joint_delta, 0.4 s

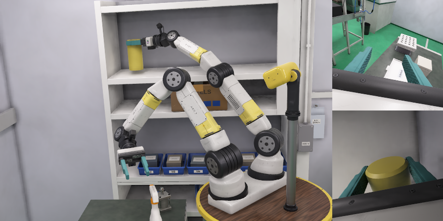R joints -25 38 -32 33 -127 -33 142, 881 23 1549, 91 41 -5, 41 -91 0, 81. L joints -9 29 -47 117 -45 86 143, 242 484 1092, -87 38 -31, 40 92 0, 70. Camera -943 1264 1709, 76 -60 -25, -63 -77 -6

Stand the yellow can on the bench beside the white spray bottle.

R500499499499500499501490
